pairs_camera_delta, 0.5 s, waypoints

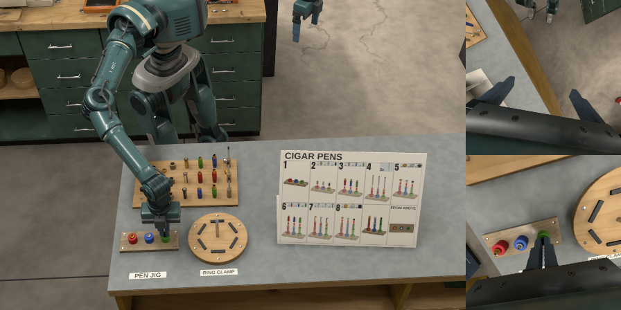R -207 232 1671, 1 68 73, 100 -3 1, 6. L 240 -415 1823, 1 68 74, 58 -60 55, 110. Base. Camera 1441, -1 -68 -74

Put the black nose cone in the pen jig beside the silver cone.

R: position x=+0 y=+2 z=+2 grip=+14 | L: position x=+0 y=+0 z=+0
